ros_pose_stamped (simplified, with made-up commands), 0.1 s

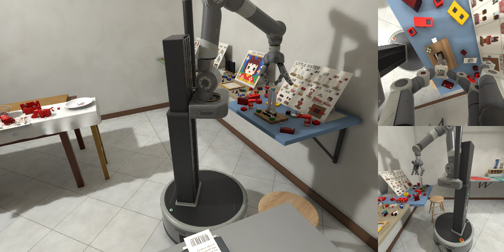R 408 183 1000, 1 0 -100, 100 10 1, 27, tips 0 -26 175, 30 102 174, 0 24 177, -30 102 174. Base. Camera 209 -1232 1427, -19 87 -45, 98 18 -7
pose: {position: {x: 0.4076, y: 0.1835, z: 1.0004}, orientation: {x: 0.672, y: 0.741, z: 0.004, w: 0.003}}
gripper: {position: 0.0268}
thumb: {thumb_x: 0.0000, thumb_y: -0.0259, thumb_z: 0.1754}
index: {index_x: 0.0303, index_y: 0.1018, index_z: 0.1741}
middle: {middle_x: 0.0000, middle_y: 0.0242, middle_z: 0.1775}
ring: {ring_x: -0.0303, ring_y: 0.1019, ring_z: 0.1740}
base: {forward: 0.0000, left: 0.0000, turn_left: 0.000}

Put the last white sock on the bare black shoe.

pose: {position: {x: 0.4075, y: 0.1835, z: 0.9933}, orientation: {x: 0.672, y: 0.741, z: -0.001, w: 0.003}}
gripper: {position: 0.0121}
thumb: {thumb_x: 0.0000, thumb_y: -0.0203, thumb_z: 0.1737}
index: {index_x: 0.0303, index_y: 0.1084, index_z: 0.1695}
middle: {middle_x: 0.0000, middle_y: 0.0167, middle_z: 0.1750}
ring: {ring_x: -0.0303, ring_y: 0.1084, ring_z: 0.1695}
base: {forward: 0.0002, left: 0.0000, turn_left: 0.000}
